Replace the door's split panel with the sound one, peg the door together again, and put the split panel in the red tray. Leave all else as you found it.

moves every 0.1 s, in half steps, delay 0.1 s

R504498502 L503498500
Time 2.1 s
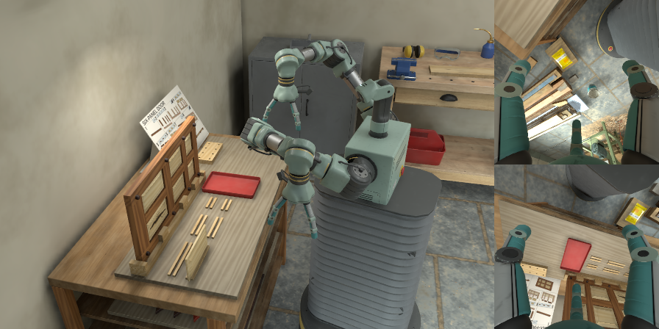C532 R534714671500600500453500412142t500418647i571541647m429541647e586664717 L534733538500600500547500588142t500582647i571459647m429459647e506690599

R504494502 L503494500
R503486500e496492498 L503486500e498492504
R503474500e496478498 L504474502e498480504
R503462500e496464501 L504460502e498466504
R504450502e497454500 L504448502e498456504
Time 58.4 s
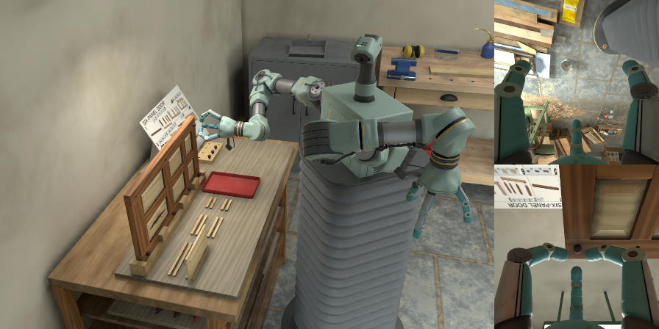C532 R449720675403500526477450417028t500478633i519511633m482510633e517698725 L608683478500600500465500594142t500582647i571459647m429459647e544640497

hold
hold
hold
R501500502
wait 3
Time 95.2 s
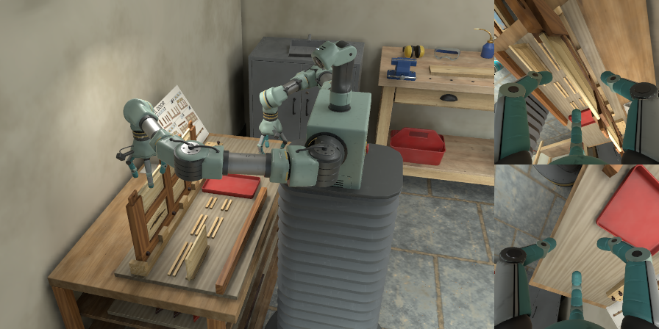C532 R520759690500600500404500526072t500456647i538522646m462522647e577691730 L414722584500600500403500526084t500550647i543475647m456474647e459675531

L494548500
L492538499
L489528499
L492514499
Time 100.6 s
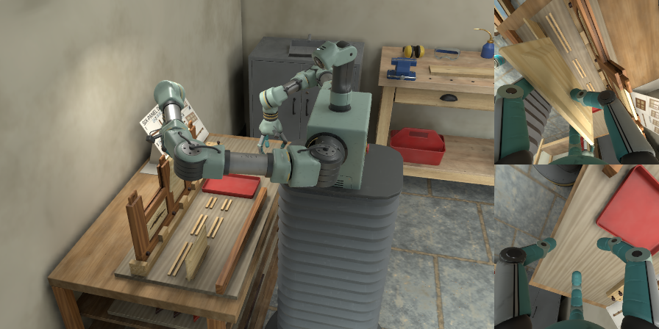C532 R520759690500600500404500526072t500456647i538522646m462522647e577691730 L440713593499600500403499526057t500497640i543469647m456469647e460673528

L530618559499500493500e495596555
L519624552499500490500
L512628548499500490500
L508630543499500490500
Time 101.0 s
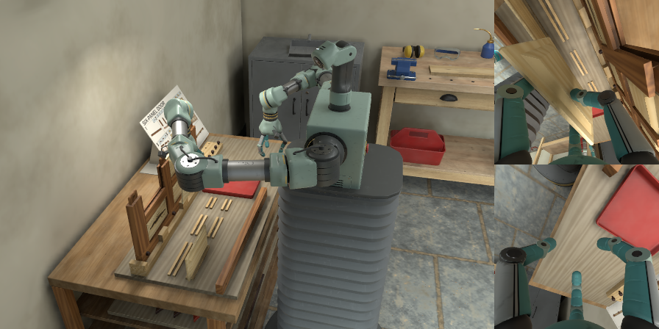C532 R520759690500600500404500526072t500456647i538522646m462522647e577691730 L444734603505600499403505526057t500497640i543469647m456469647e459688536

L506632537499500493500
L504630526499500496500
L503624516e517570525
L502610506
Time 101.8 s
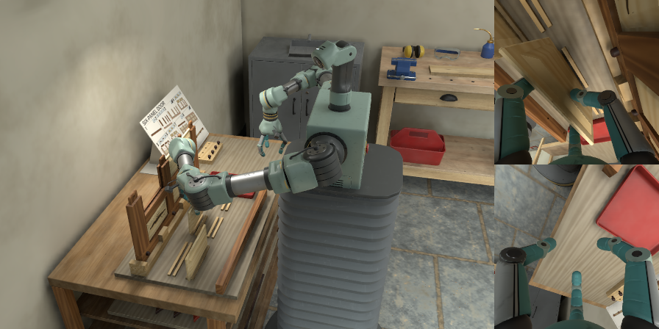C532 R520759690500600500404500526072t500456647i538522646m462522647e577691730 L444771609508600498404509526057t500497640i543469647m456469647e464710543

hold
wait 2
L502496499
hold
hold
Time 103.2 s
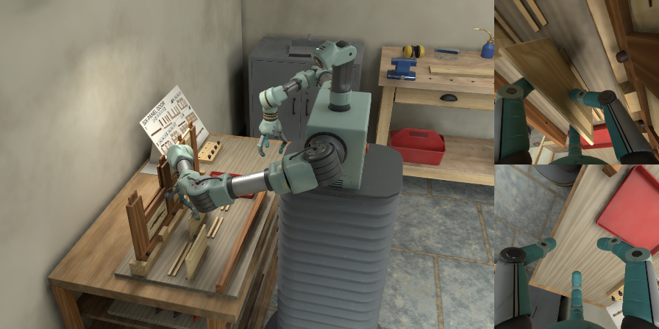C532 R520760690500600500404500526072t500456647i538522646m462522647e577691730 L444776609511599497404512526057t500497640i543469647m456469647e465712545

L505506496501500504500
hold
hold
hold
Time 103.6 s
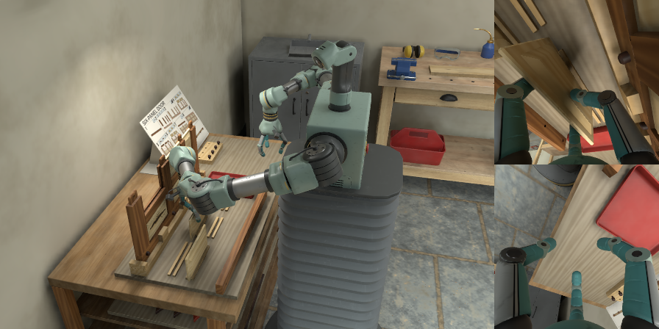C532 R520759690500600500404500526072t500456647i538522646m462522647e577691730 L444777609509600498404510526057t500497640i543469647m456469647e465713544

Lt500509505
Lt500507500
hold
Lt500506499
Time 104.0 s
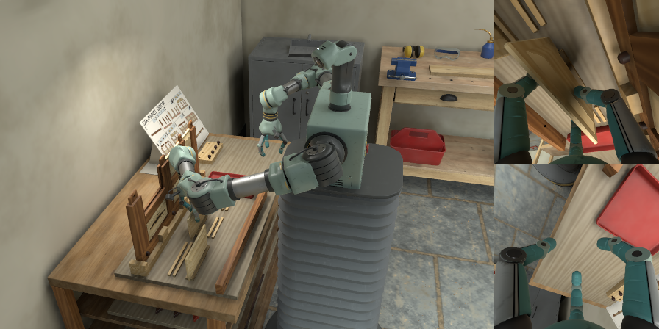C532 R520759690500600500404500526072t500456647i538522646m462522647e577691730 L444777609509600498404510526055t500505642i543474647m457474647e465713544

Lt500506499
Lt500506499
Lt500509501
Lt500513504
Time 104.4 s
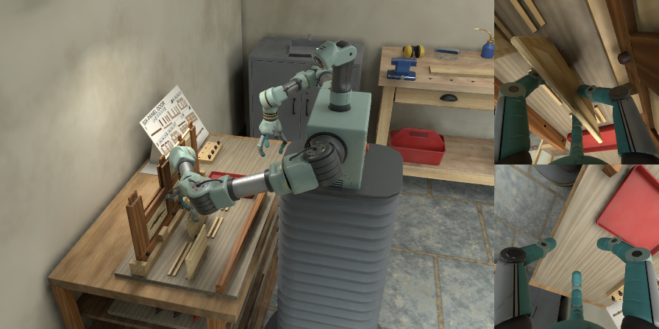C532 R520759690500600500404500526072t500456647i538522646m462522647e577691730 L444777609510600498404510526058t500513641i543476647m457476647e465713544

Lt500514505
hold
hold
Lt500501501
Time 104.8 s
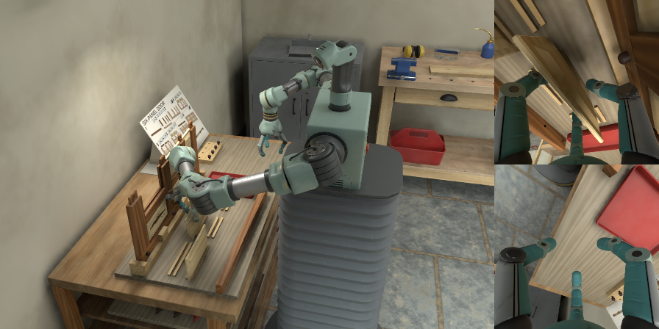C532 R520759690500600500404500526072t500456647i538522646m462522647e577691730 L444777609510600498404510526067t500527647i543476647m457476647e465713544

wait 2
L507476496t500520500i498500500m502501500
L512450495t500524500i501499500m500499500
L513414494m499499500
L509388492
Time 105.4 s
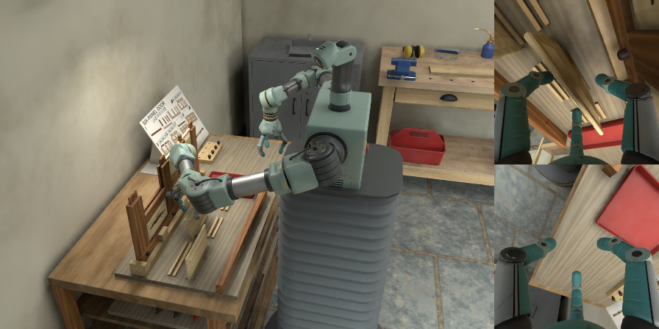C532 R520760690500600500404500526072t500456647i538522646m462522647e577691730 L446771608509600498404509526081t500548647i543476647m458476647e464710543

L503370482
L498362470501500502500
L492366448501500504500e483420456
L488370434501500507500e489422441
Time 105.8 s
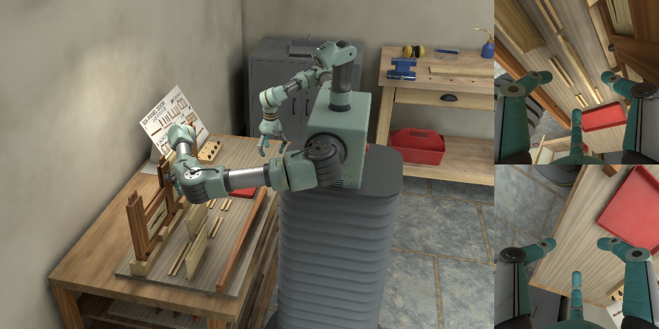C532 R520759690500600500404500526072t500456647i538522646m462522647e577691730 L445749604508600499404508526084t500550647i543475647m457475647e460696537

L483376422501500507500e493422434
L482378421501500507500e498418433
L480378419501500507500e503418434
L474382422502500506500
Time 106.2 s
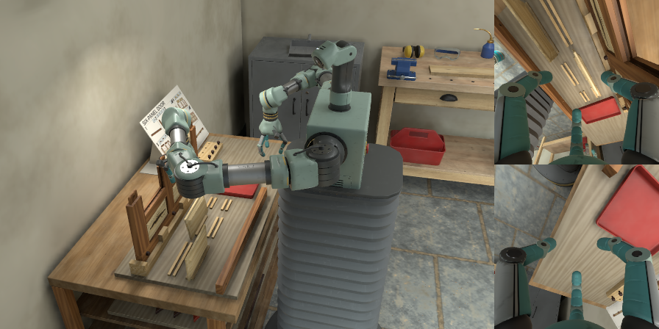C532 R520760690500600500403500526072t500456647i538522646m462522647e577691730 L442728591503600499403503526084t500550647i543475647m457475647e459683525

L452390433502500506500
L427408447501500504500
R502498499 L396438471
L380472493
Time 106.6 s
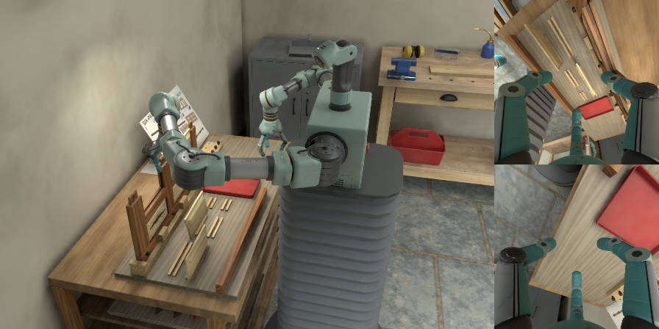C532 R520759690500600500404500526072t500456647i538522646m462522647e577690730 L430712582501600501403500526084t500550647i543475647m457475647e461670521

L392526506
L420572508
L454604505
L482612500
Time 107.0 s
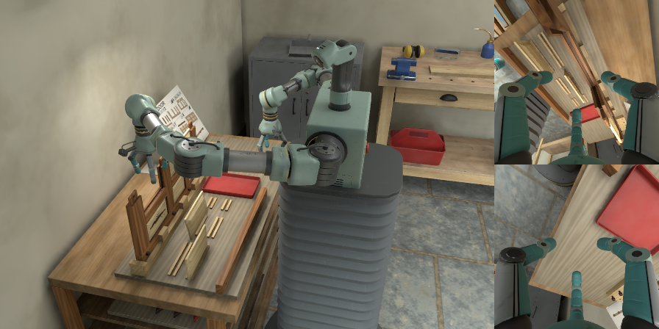C532 R520760690500600500404500526072t500456647i538522646m462522647e577690730 L415720584501600500403501526084t500550647i543475647m457475647e460672530

L496602495e496576501
L502584496e500568503
L503560497
L502538499
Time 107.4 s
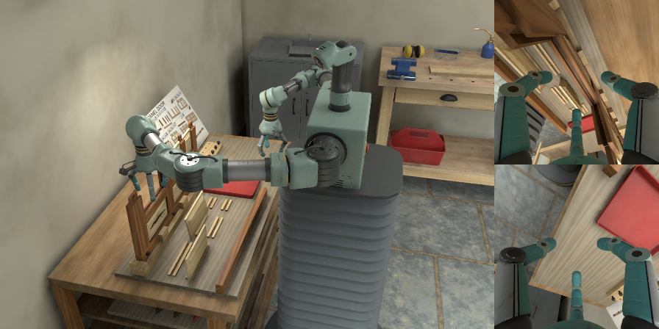C532 R520759690500600500403500526072t500456647i538522646m462522647e577690730 L414736584501600500403501526084t500550647i543475647m457475647e459684530

L502522499
L503510497
hold
hold
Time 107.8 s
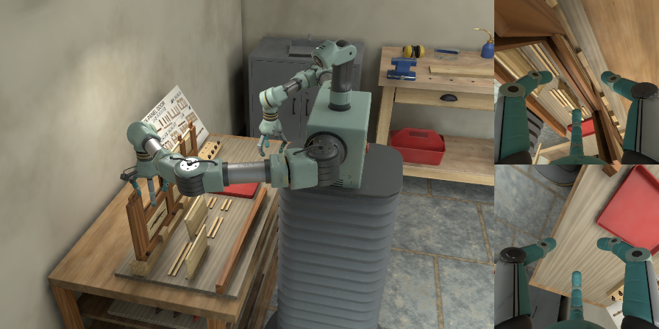C532 R520759690500600500404500526072t500456647i538522646m462522647e577690730 L414739584500600500403500526084t500550647i543475647m457475647e459686530

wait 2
L503510497
L503526497500502500500
L500538497
L496542498
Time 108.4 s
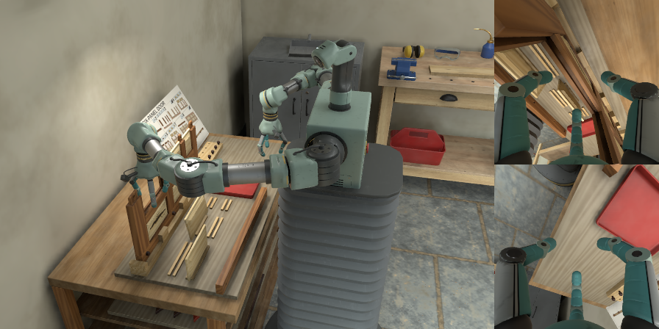C532 R520759690500600500404500526072t500456647i538522646m462522647e577690730 L414741584500600500404500526084t500550647i543475647m457475647e459688530

L492536499
L492526499
L494514500
hold
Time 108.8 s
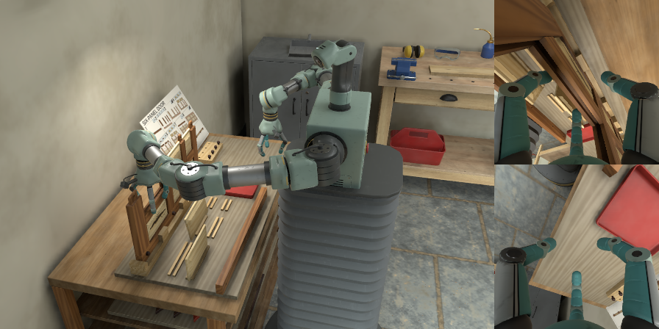C532 R520759690500600500404500526072t500456647i538522646m462522647e577690730 L412748584501600500404501527084t500550647i543475647m457475647e460691532

hold
hold
Lt500489500
Lt500492502
Lt500491502
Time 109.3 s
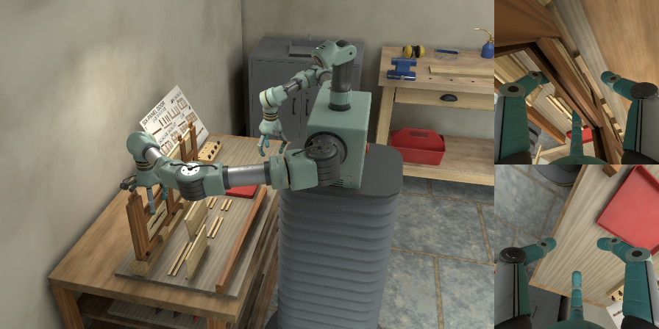C532 R520759690500600500404500526072t500456647i538522646m462522647e577690730 L412748584500600500404500527081t500545647i543475647m457475647e460691532

Lt500488500
Lt500486499
Lt500485498
Lt500487498
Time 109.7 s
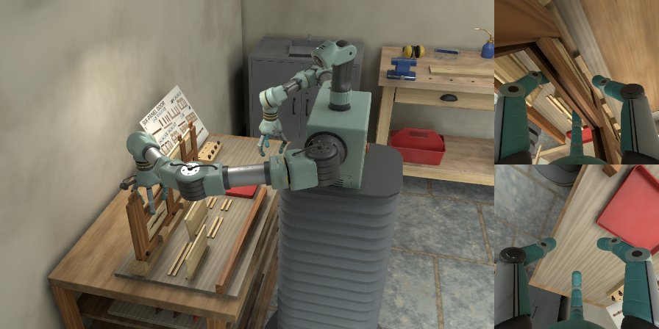C532 R520759690500600500404500526072t500456647i538522646m462522647e577690730 L412748584500600500404500527071t500531647i543475647m457475647e460691532

Lt500487497
Lt500488497
Lt500488497
Lt500489497
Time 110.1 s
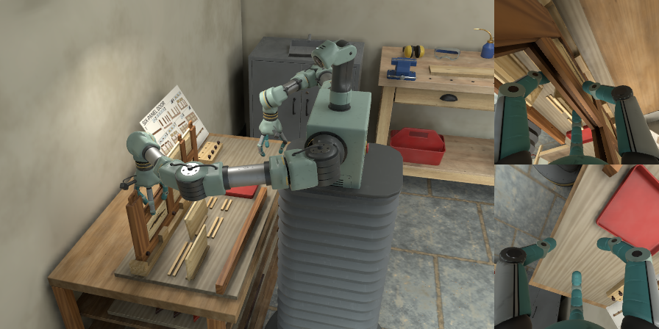C532 R520759690500600500404500526072t500456647i538522646m462522647e577690730 L412748584500600500404500527061t500515644i543475647m457475647e460691532

Lt500489497
Lt500490497
Lt500490497
Lt500489497
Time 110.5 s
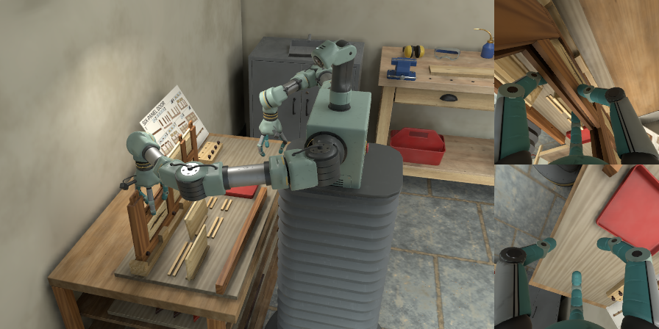C532 R520759690500600500404500526072t500456647i538522646m462522647e577690730 L412748584500600500404500527058t500508644i544472647m456473647e460691532

Lt500489496
Li499504500m501504500
Lt500491495i499505500
hold
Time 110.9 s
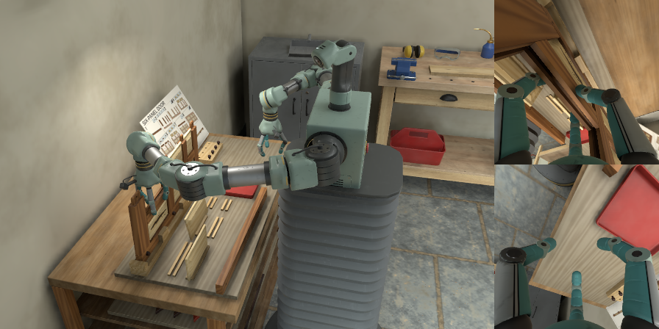C532 R520759690500600500404500526072t500456647i538522646m462522647e577690730 L412748584500600500404500527058t500506644i544470647m457471647e460691532

L502498499
L499498498
L497498500
L494496500
L497484500
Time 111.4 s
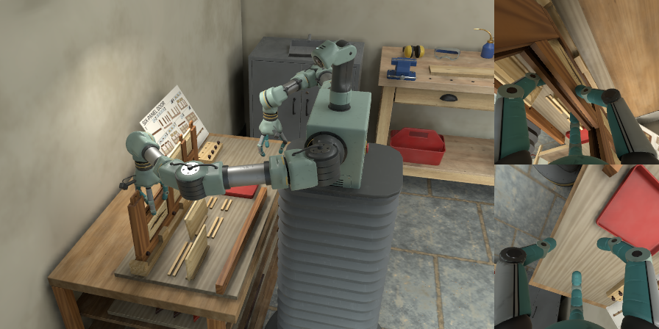C532 R520759690500600500404500526072t500456647i538522646m462522647e577690730 L411748585500600500404500527058t500506644i544470647m457471647e460691533

L499466498
L502440499
L503416497
L502398496
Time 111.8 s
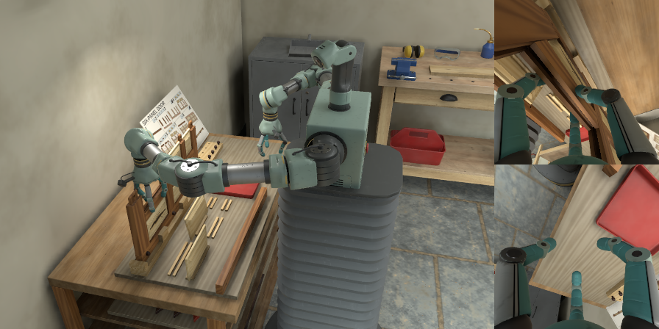C532 R520759690500600500404500526072t500456647i538522646m462522647e577690730 L410742585500600500404500527058t500506644i544470647m457470647e459685533

L502388496
L503388497
L503388497
L505394496
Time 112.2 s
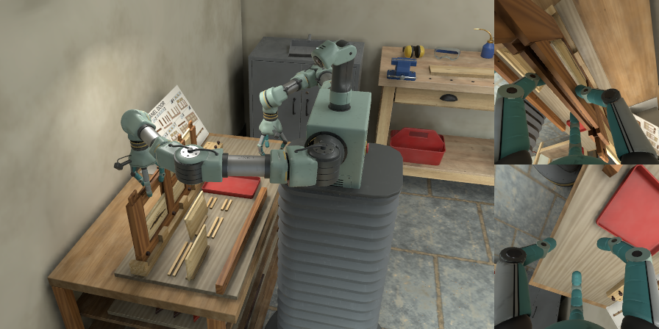C532 R520759690500600500404500526072t500456647i538522646m462522647e577690730 L410724585500600500404500527058t500506644i544470647m457470647e459673534

L507400496
L530416492
L562432489
L596460486e505496435
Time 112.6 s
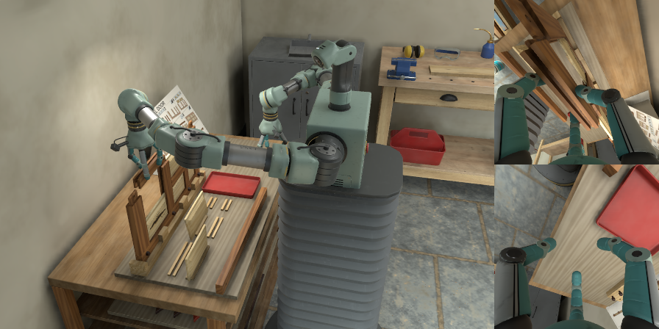C532 R520760690500600500404500526072t500456647i538522646m462522647e577690730 L413709585500600500404500527058t500506644i544470647m457470647e461663532

L619488485500500500500
L622526495
L617554510
L607574526
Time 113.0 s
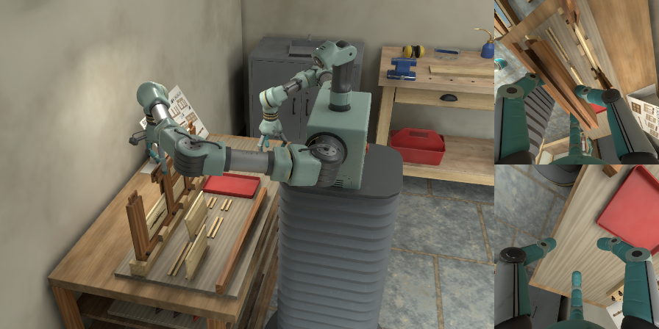C532 R520759690500600500404500526072t500456647i538522646m462522647e577690730 L431708583499600500404499527058t500506644i544470647m457470647e461668521

L598586534
L594592538500500497500
L594594538
L594592538500500497500e498588531
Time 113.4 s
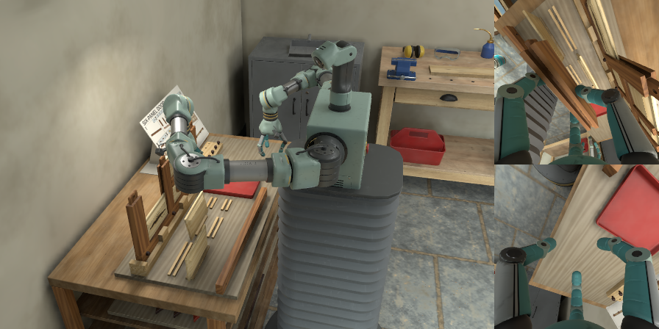C532 R520759690500600500404500526072t500456647i538522646m462522647e577690730 L448723589500600500404500527058t500506644i544470647m457470647e460681522

L592592536
L592592536500500497500
L590594536
L583600534e510576536
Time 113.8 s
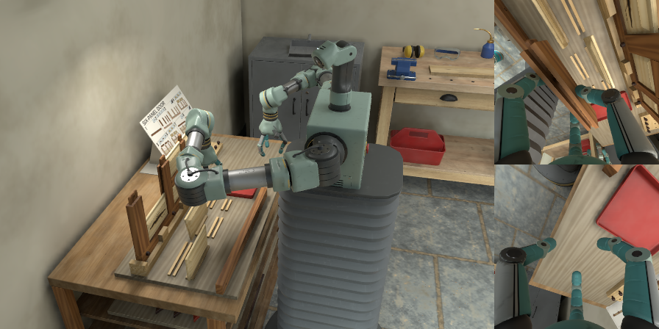C532 R520759690500600500404500526072t500456647i538522646m462522647e577690730 L463739596501600499404501527058t500506644i544470647m457470647e460696528

L572608528500500497500e515576532
L552618521e519578518
L535624512e521572509
L518622503e521564500
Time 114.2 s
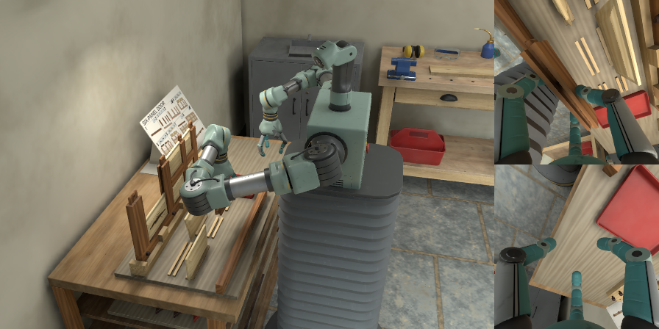C532 R520759690500600500404500526072t500456647i538522646m462522647e577690730 L474758601502600499404502526058t500506644i544470647m457470647e463709532

L509614498e519554497
L503598497e514540498
L503582497e513534500
L502560499
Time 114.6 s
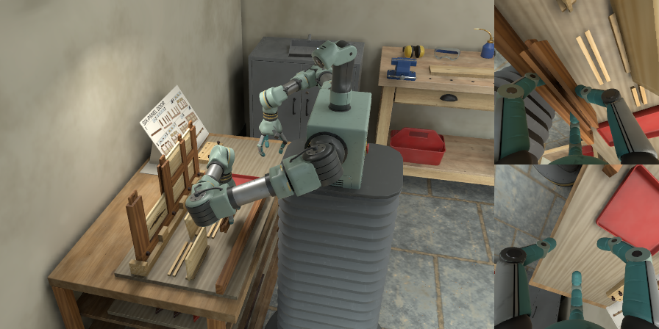C532 R520760690500600500404500526072t500456647i538522646m462522647e577691730 L475777601502600499404502527058t500506644i544470647m457470647e466716532

L503544497
L500532497
L503526497
L502516499
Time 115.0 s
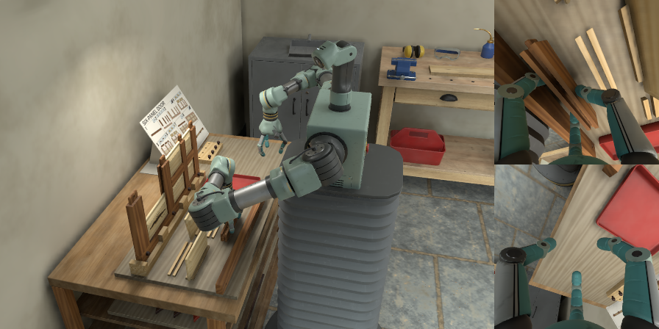C532 R520759690500600500404500526072t500456647i538522646m462522647e577691730 L476785601502600499404502526058t500506644i544470647m457470647e468720532

hold
hold
hold
Lt500500499
Lt500506499
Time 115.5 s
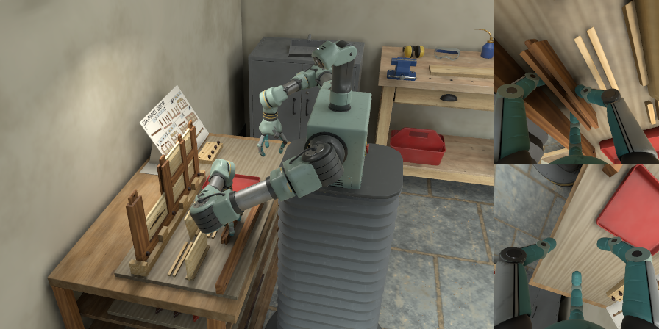C532 R520759690500600500404500526072t500456647i538522646m462522647e577691730 L475787601502600499404502527058t500506644i544470647m457470647e468721532

hold
Lt500506499
Lt500506498
L500498497t500506498
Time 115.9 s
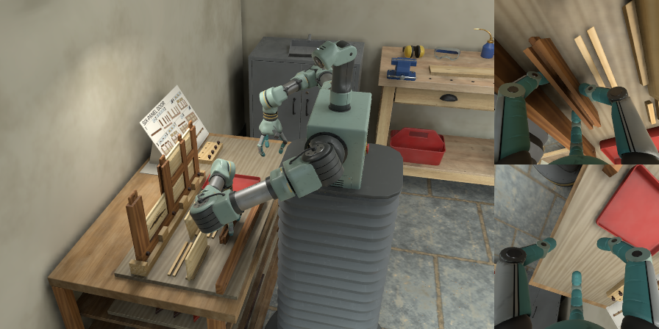C532 R520759690500600500404500526072t500456647i538522646m462522647e577691730 L476787601502600499404502527060t500514644i543475647m457475647e468721532

Lt500507499
Lt500511502
Lt500511503
hold
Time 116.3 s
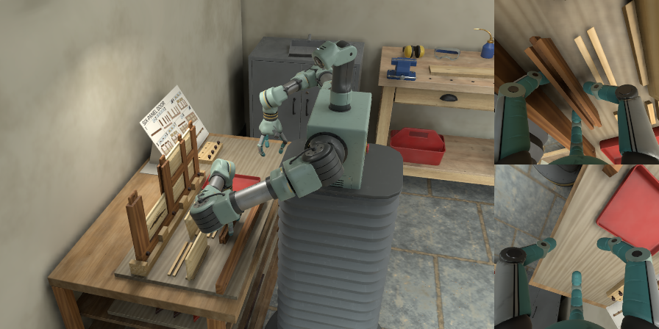C532 R520759690500600500404500526072t500456647i538522646m462522647e577691730 L475787601502600499404502527066t500524643i543475647m457475647e468721532

hold
L507478496t500517502i496503500m504503500
L512452495t500521502i499500500m501500500
L512418495t500518501i501500500m499500500
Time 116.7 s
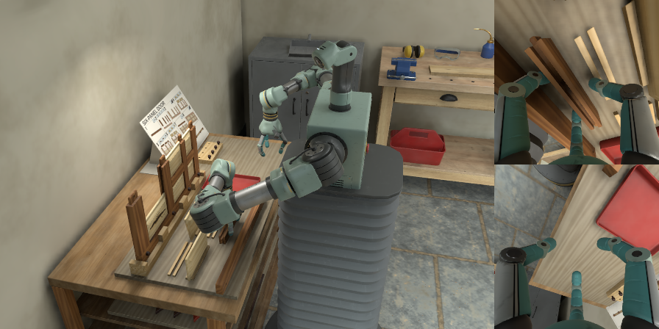C532 R520759690500600500404500526072t500456647i538522646m462522647e577691730 L476786601502600499404502527073t500537646i542476647m458476647e467719531

L509392495i502499500m498499500
L506374495i502499500
L500364494
L487364488500500500500
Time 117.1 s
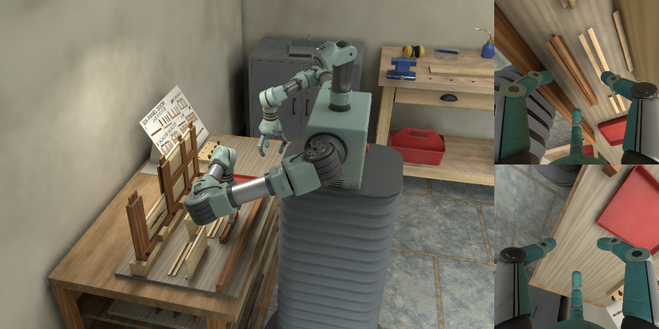C532 R520759690500600500404500526072t500456647i538522646m462522647e577691730 L477768601502600500404502526083t500550647i543475647m457476647e463707532

L470370478
L447380466
L431390457500500500500
L418396452
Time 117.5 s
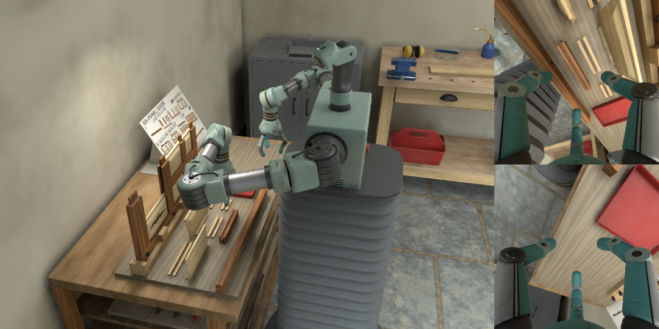C532 R520759690500600500404500526072t500456647i538522646m462522647e577691730 L471747597502600500404502526084t500550647i543475647m457476647e460692527

L414400450501500502500
L414400450
L413400451500500503500
L413402451
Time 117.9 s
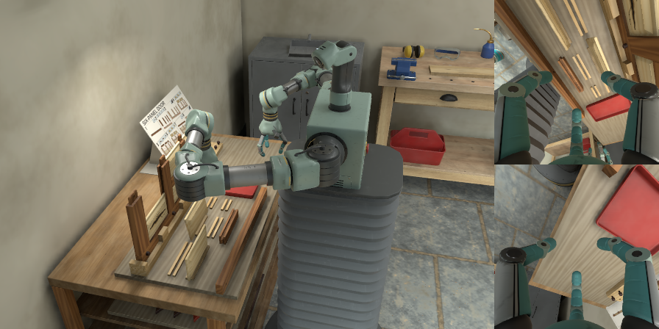C532 R520759690500600500404500526072t500456647i538522646m462522647e577691730 L456730589501600500404501526084t500550647i543475647m457476647e460678519

L410404454
L401416462
L389430472
L376454488
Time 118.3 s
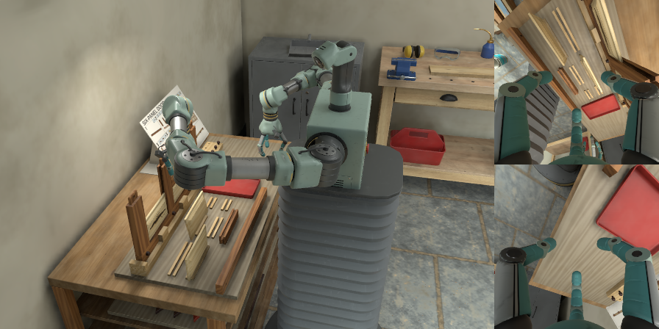C532 R520759690500600500404500526072t500456647i538522646m462522647e577690730 L440715583501600500404501526084t500550647i543475647m457476647e462666517

L372478502500500503500
L386520509
L411560511e485544568
L447600506
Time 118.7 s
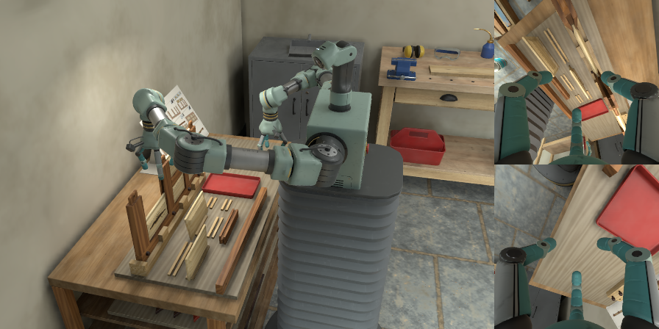C532 R520759690500600500404500526072t500456647i538522646m462522647e577690730 L419713583501600500404501526084t500550647i543475647m457476647e461665528

L474620501
L495622497
L502612496
L503592497
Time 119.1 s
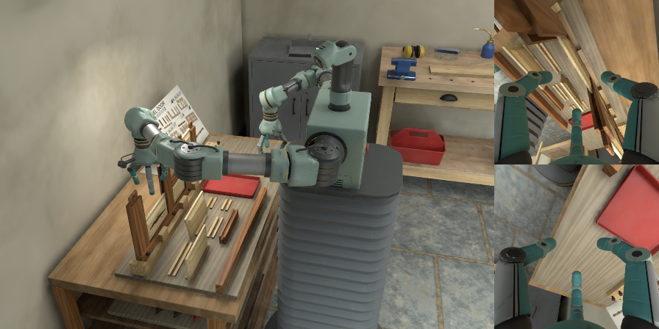C532 R520759690500600500404500526072t500456647i538522646m462522647e577690730 L414732584500600500404500526084t500550647i543475647m457476647e459678529

L503572497
L503550500
L503532500
L503516497
